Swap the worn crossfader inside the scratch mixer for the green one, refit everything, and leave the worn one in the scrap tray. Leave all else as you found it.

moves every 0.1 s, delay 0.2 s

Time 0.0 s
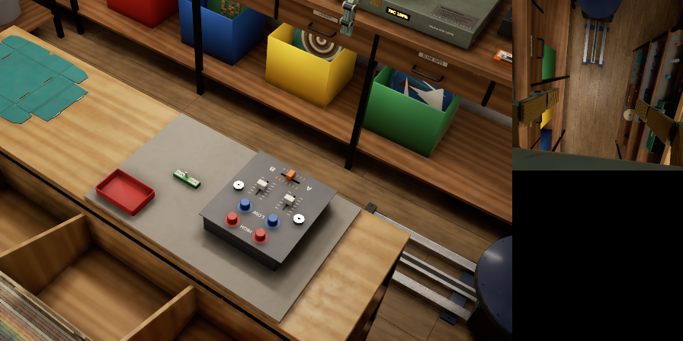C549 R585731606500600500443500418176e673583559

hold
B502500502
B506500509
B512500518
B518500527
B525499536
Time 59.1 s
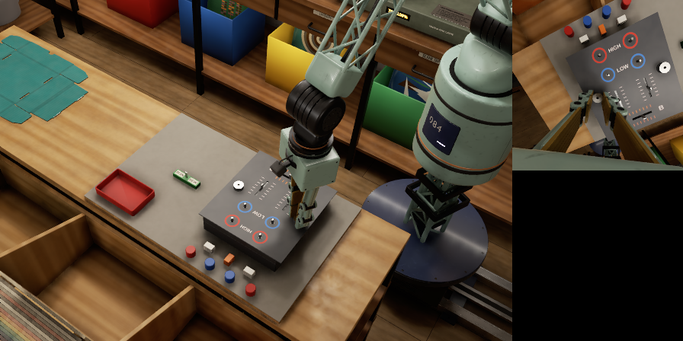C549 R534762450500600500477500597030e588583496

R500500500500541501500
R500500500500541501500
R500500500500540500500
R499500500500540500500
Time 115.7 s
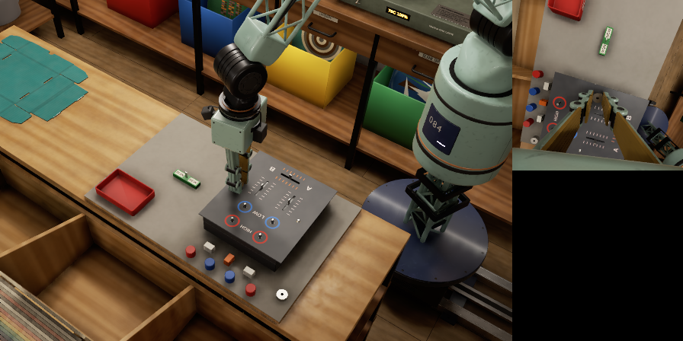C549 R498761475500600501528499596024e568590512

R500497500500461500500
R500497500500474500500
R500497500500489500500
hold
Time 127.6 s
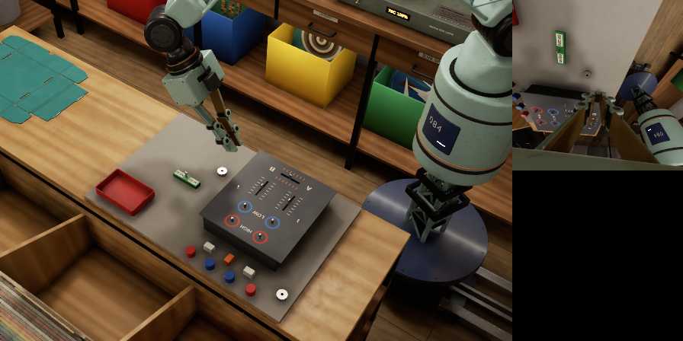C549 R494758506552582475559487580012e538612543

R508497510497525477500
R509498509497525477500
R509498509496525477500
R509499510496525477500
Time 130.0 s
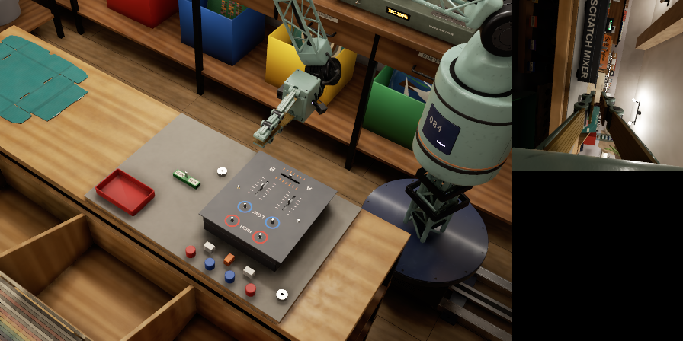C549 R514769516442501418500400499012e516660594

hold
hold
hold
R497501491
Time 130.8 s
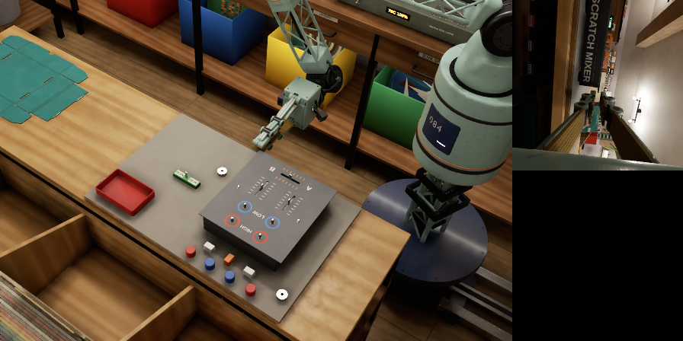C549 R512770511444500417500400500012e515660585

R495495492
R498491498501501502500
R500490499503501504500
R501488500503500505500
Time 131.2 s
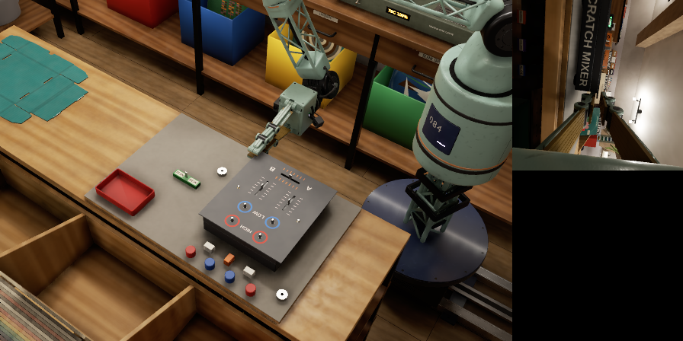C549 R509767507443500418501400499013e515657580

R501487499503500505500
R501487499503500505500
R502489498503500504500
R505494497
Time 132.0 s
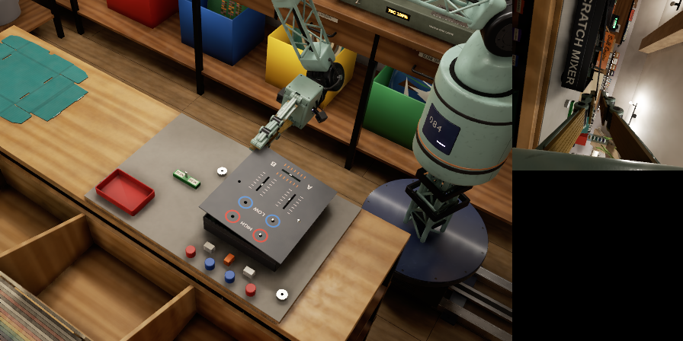C549 R512761505443501418510401492013e517650577

R500504500
R500503500
hold
hold
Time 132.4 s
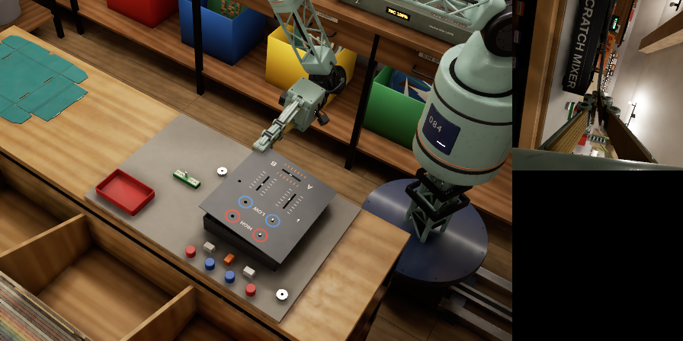C549 R512762504442500418511401492002e517653576

R500499500
hold
hold
R500493500499499500500
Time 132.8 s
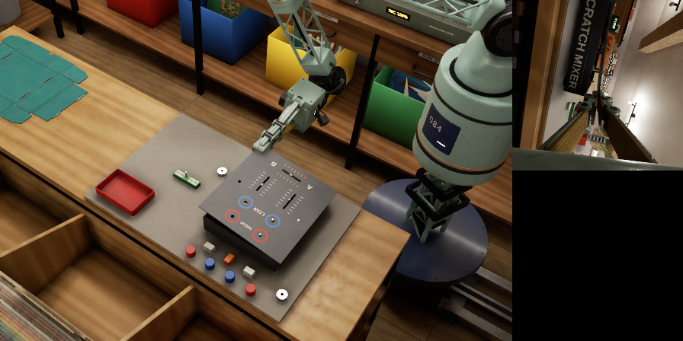C549 R512762504442500418511401492002e517653576

R500487500498499499500
R499486500497500498500
R497489500494500496500
R495493500491500494500
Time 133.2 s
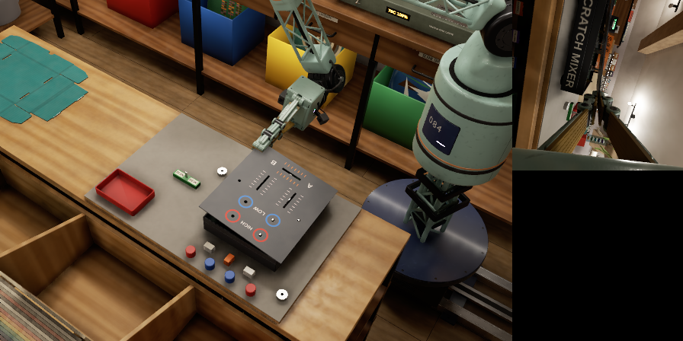C549 R512759505443501418509401492002e519647577

R493496499491500493500
R487501490494500495500
R481504481
R478506477498501499500
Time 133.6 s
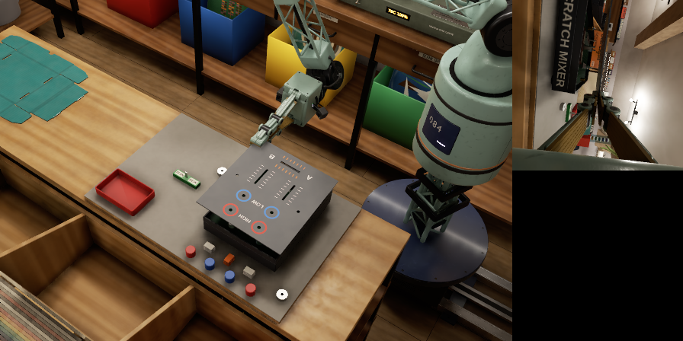C549 R509757503443499418501400500002e519646574

R480506479
R488509486499501499500
R495512494500500499500
R498512499500500498500
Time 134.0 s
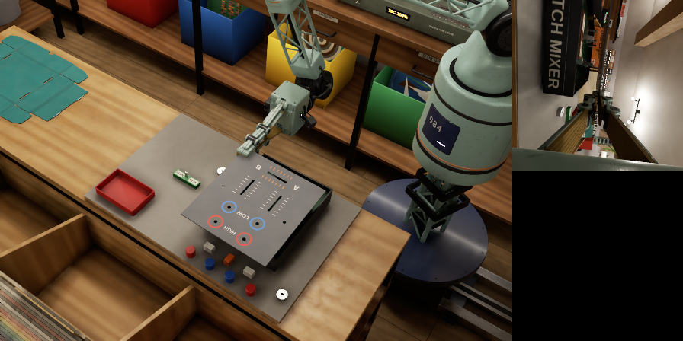C549 R501760495443499418501400500002e518647563

R499509500500500498500
R500504500
hold
hold
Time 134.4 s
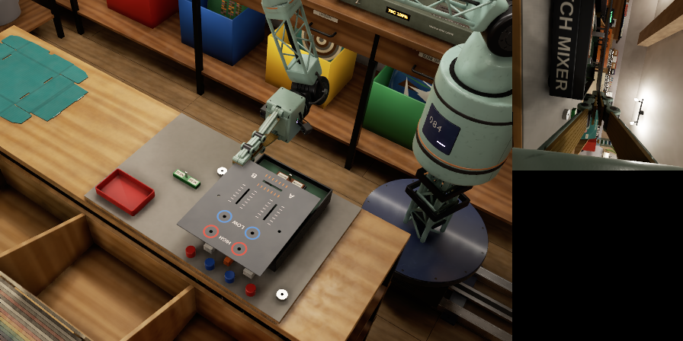C549 R500764494443501418499400499002e518649563

R500501500500500500510
R500501500500500500506
hold
hold
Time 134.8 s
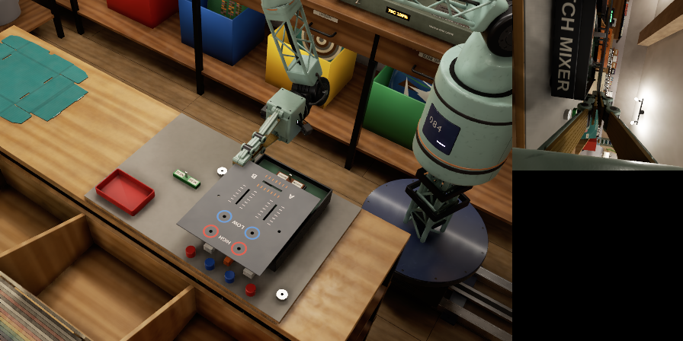C549 R500765494443501418499400499012e517650563

hold
hold
R499500502
R496500509
R492500517
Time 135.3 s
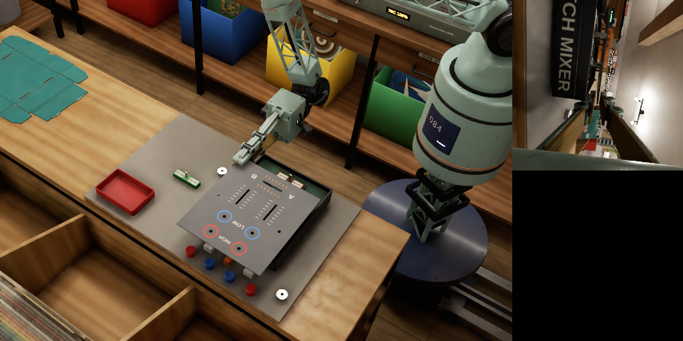C549 R500765494443501418499400499012e517649563

R490500521
R491498519500499500500
R494489514500495498500
R499480508500489496500
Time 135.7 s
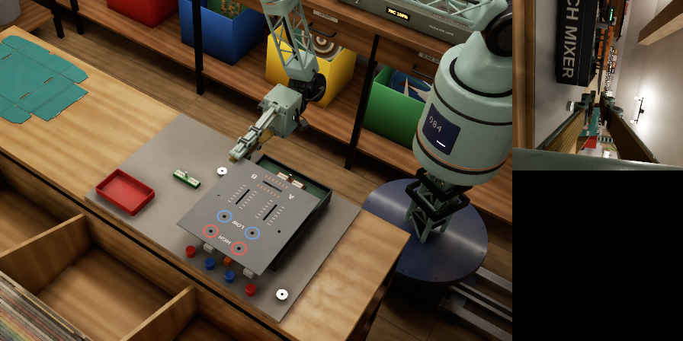C549 R496765502443501418499400499012e518648573

R503477503500480493500
R505480501501473491500
R507483500503470490500
R509484498506469490512
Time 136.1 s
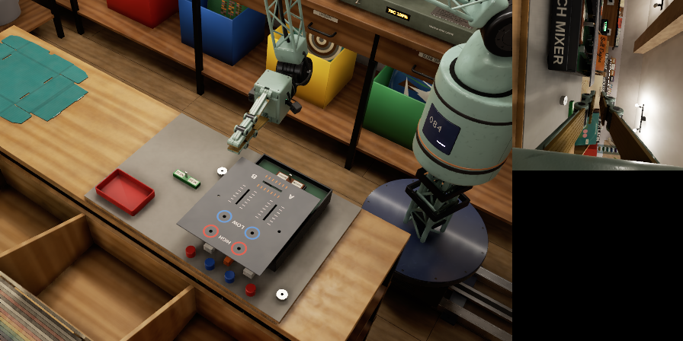C549 R497757504461503408492400500012e524634584

R510486496509469492500
R512487495511470494500
R513489493513472495500
R515490491515472497500
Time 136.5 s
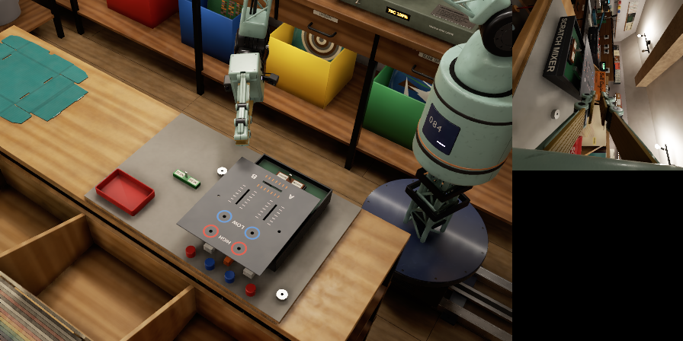C549 R501750503506514401482403485016e530624582

R516491490517473500500
R517492490518474502500
R518493489519475505500
R518495488520476508500
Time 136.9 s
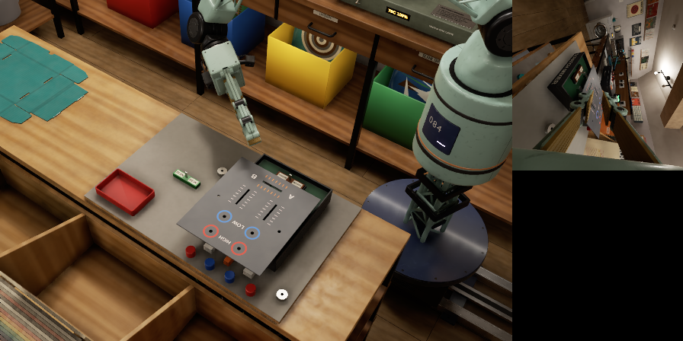C549 R508746500548538421493412453024e534616566

R520496487520478511500
R520497486520479514500
R519499486519480517500
R519501486518481520500
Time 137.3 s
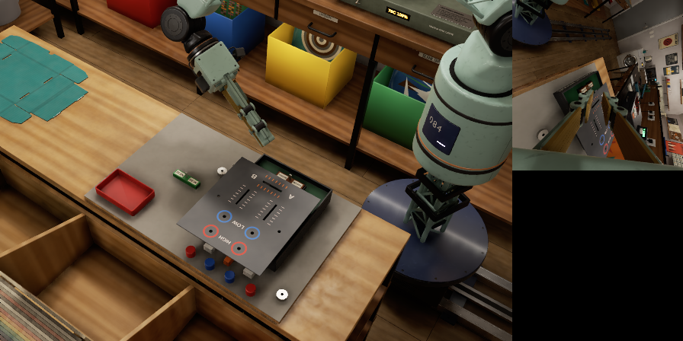C549 R514744496561562450519427434024e544603546

R519503487516483522500
R518504487514484525500
R516506489512485527500
R516507489509486529500
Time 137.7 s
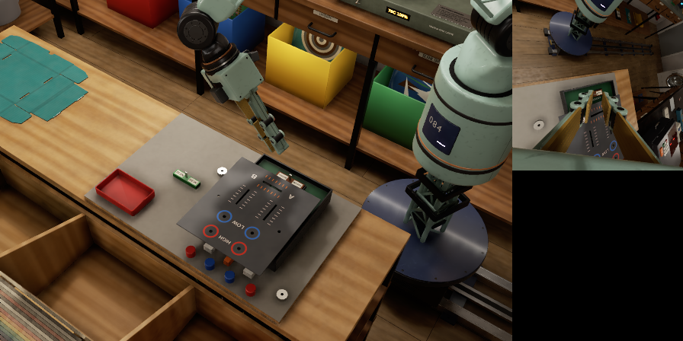C549 R522745490548586483554456429024e564587529

R515511489505487529500
R514514489502488527500
R512520491501492518500
R510523494
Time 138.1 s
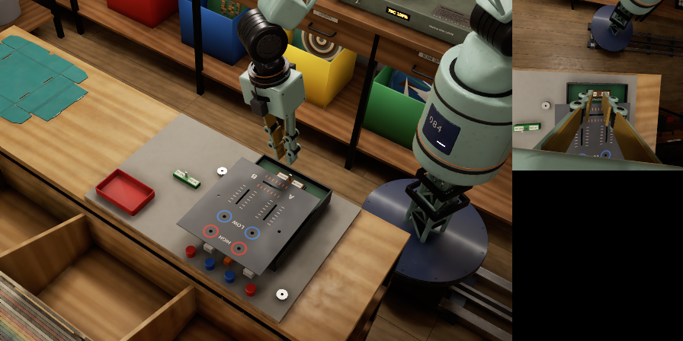C549 R528750485511599499579491439024e586573520

R504517497500499501500
hold
hold
R501501500
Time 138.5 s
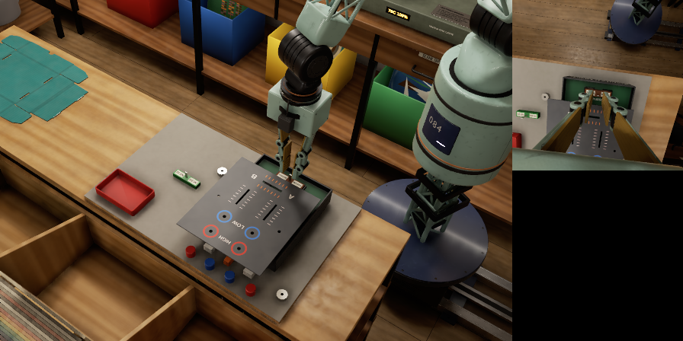C549 R530757483500600500582500443024e586574516

R501502500
R500507500
R500515500
R500518499
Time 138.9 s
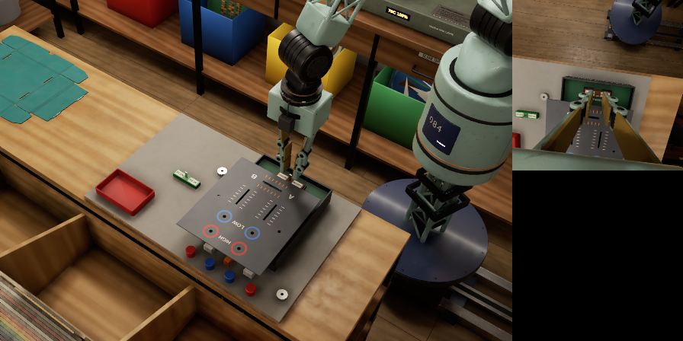C549 R531758483500600500582500443024e586574516

R500515500
R500508500
R500503500
hold
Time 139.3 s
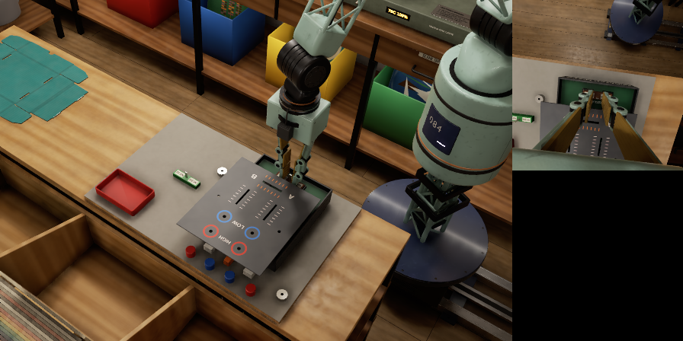C549 R531764483501600500582500443024e582578513

R500500500500500501476
R500500500
R500500500500500500500
R500500500
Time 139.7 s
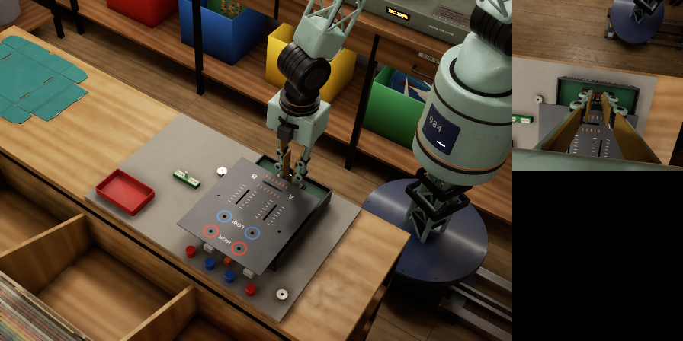C549 R531764483500600500582500443022e582578513

hold
hold
R500494500
R499480500
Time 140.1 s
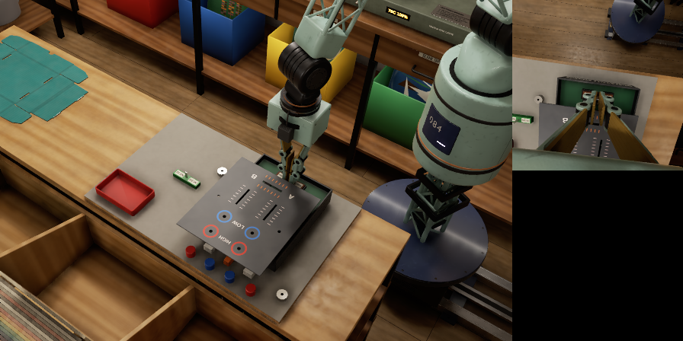C549 R531764483500600500582500443006e582578513

R493468500
R481463499
R466469498
R454482497
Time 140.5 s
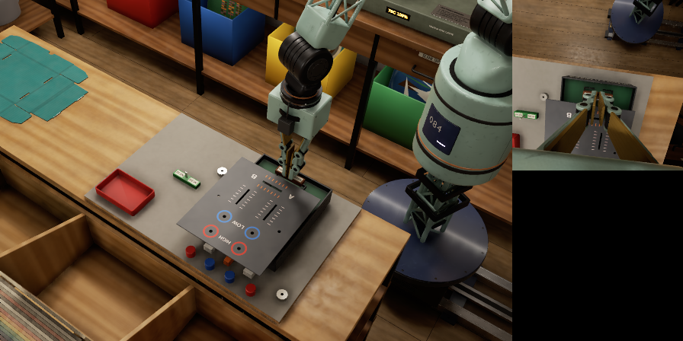C549 R527753483499600500582500443005e588572518

R448495497
R446501497
R445501497
R445501497
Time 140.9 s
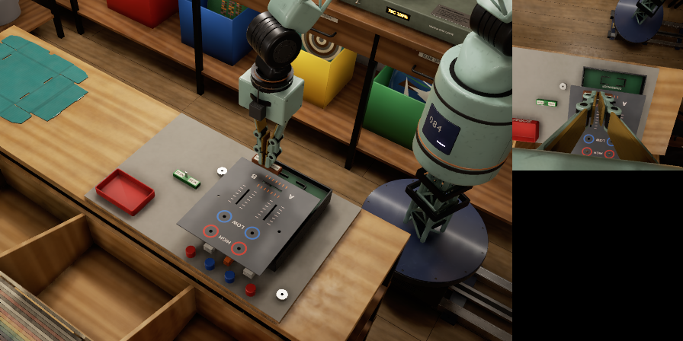C549 R509748482502600500582499443005e578578519

R446502497
R446502497
R446502497
R446501498
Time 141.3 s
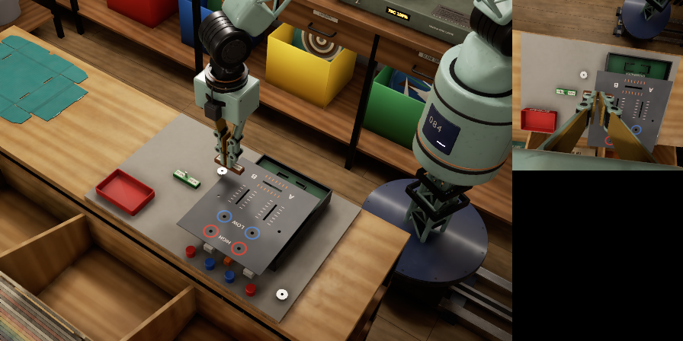C549 R486748481502600500582498443005e566589519

R446501497
R446502497
R446502497
R446502497
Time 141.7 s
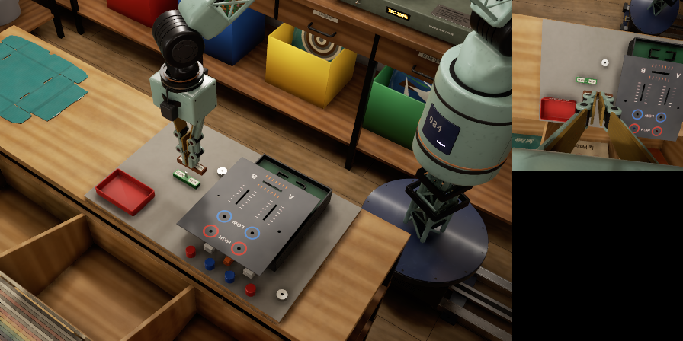C549 R463747480502600501582499443005e553603518

R446504497
R446509497
R451518497499499502500
R462532498
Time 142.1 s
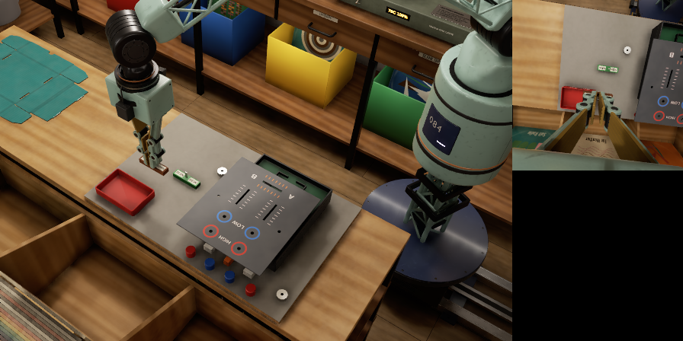C549 R440748479502600501582499443005e539622517

R474540498
R487537499
R495525500500500503500
R499512500
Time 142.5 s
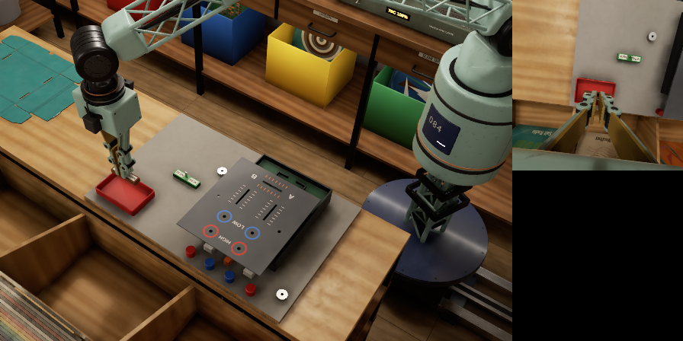C549 R426763479502600500583498444005e530640516

hold
hold
hold
R501511500500501500500
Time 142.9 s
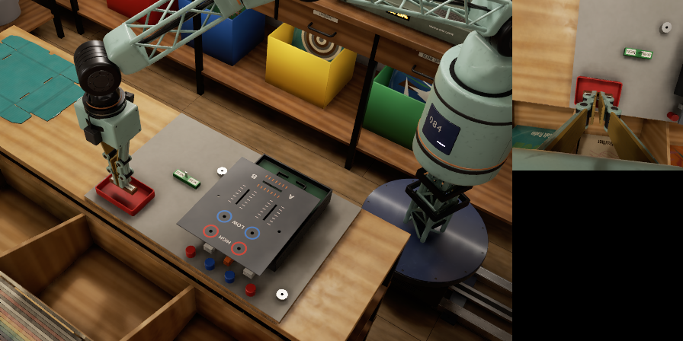C549 R426765479500600500583500444005e530640516

R501521500
R500522500
R500513500
R500505500
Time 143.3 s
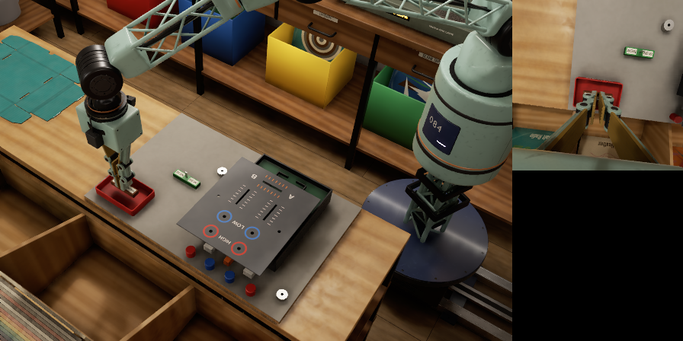C549 R426772479500600500582500443005e529643515

hold
hold
R500500500500500500514
hold
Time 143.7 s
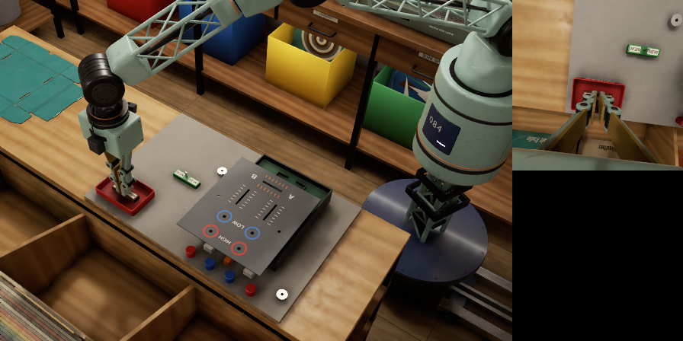C549 R426773479500600500582500443005e529643515

hold
hold
R501492500
R502478501
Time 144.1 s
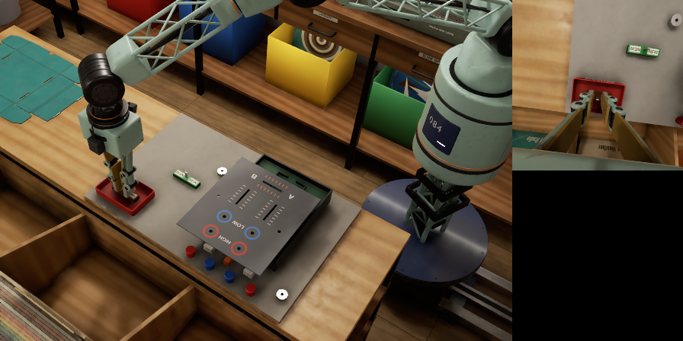C549 R426773479500600500582500443020e529643515

R513470505500500500504
R531476512
R546486517
R552493519
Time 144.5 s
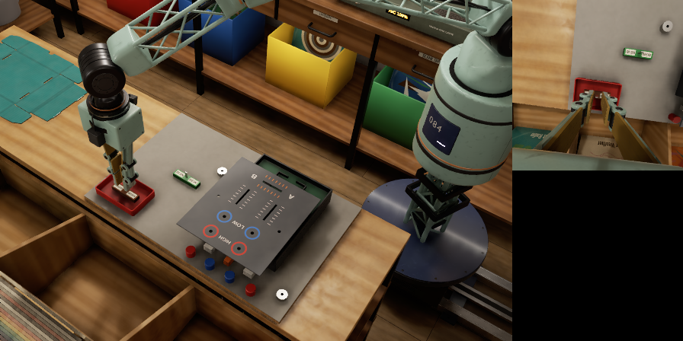C549 R430765480499600500582500443024e534630517

R553498519
R553500519501501498500
R545504516
R531511511
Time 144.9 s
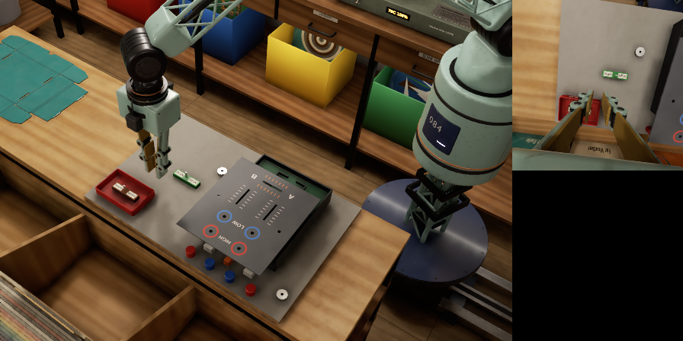C549 R452763488498600499582502443024e547608522

R516513506
R506507502
hold
hold
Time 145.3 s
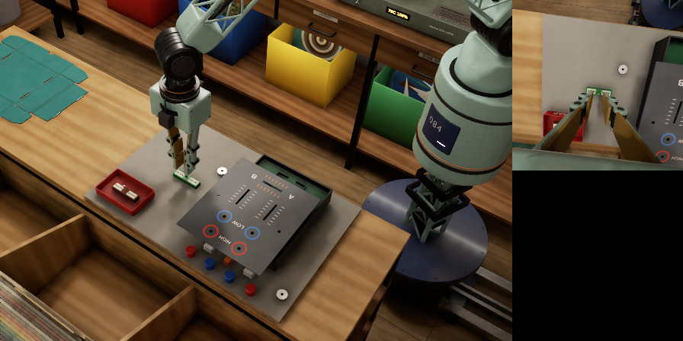C549 R464766492499600500582501442024e549605522

R499501500500500499500
hold
hold
R501510500
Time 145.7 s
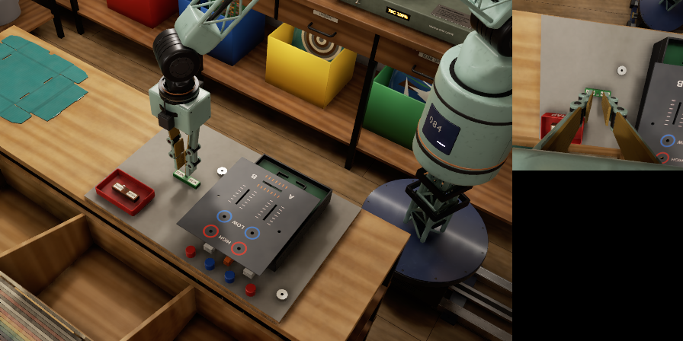C549 R463766492500600500582500442024e549605522

R501518501500499500500
R500521500
R500516500
R500509500
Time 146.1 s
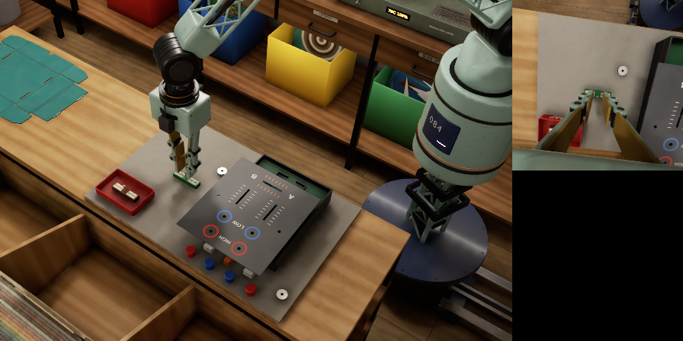C549 R464772492500600500582500443024e546609522

hold
hold
R500500500500500500476
hold
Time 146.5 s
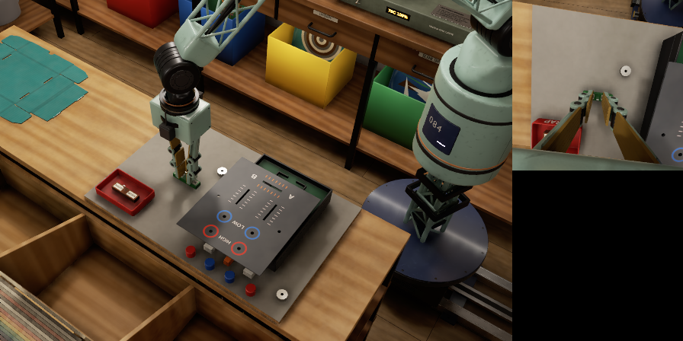C549 R464774492500600500582500443024e546610521

hold
hold
hold
hold
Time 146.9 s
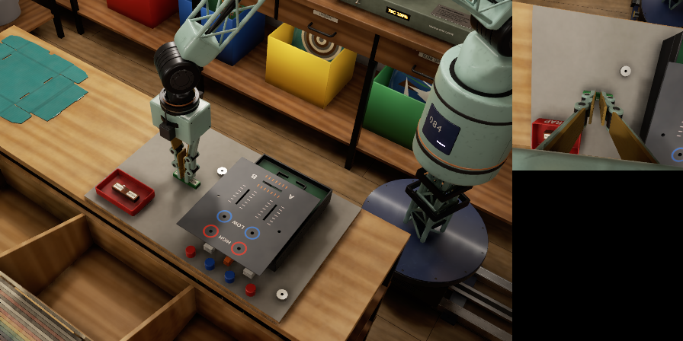C549 R464774492500600500582500443006e546610521

R500493500
R500480500
R504466500
R510457499
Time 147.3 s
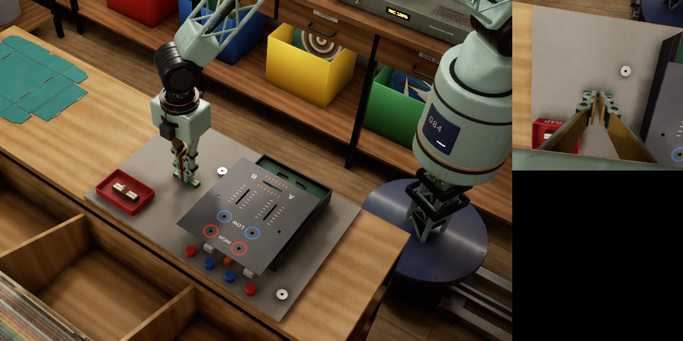C549 R464773492500600500582500443005e547608522

R521459497
R533467496
R543480495
R549490494
